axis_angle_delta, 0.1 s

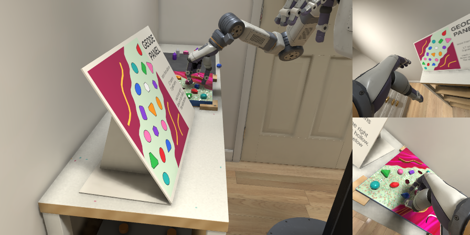R 378 -429 900, 2 2 -100, 91 -41 1, 17, tips 16 24 124, 15 69 125, 7 43 65, -10 42 59, -22 39 53. L 381 22 1162, 34 0 -94, -94 -2 -34, 96, tips 15 12 123, 21 -106 124, 4 -106 125, -13 -107 122, -28 -104 102. Base. Camera 832 470 1257, -34 -82 -45, -93 37 2

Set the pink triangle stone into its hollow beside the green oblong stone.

right position: -0.4 -1.3 2.1; rotation: 0.00 -0.02 -1.00 0.7; gripper: 2.1; thumb: -0.1 -0.3 0.0; index: 0.0 0.2 0.0; middle: -0.1 0.0 0.6; ring: 0.0 -0.2 0.4; little: 0.1 0.0 0.2
left position: 0.0 0.0 0.0
base: 0.0 0.0 0.0
